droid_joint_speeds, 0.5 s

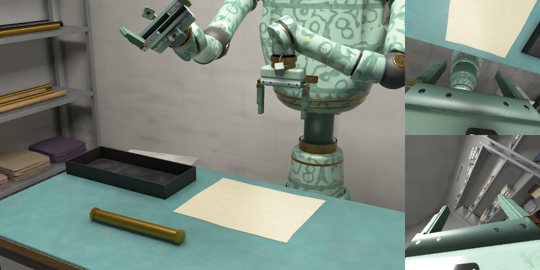R joints 56 1 -23 53 64 16 -9, 766 -138 525, 91 11 40, 37 -64 -68, 110. L joints 48 8 -65 103 108 -147 137, 349 -5 234, 0 0 -100, 0 -100 0, 110. Torso joints 496. Camera 1614 451 604, -83 -46 -31, -48 88 -2

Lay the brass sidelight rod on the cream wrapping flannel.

[0.43, 0.20, -0.86, -0.37, 0.44, -1.31, -0.60, 0.00, 0.00, 0.00, 0.00, 0.00, 0.01, 0.00, 0.00, 0.00, -0.001]
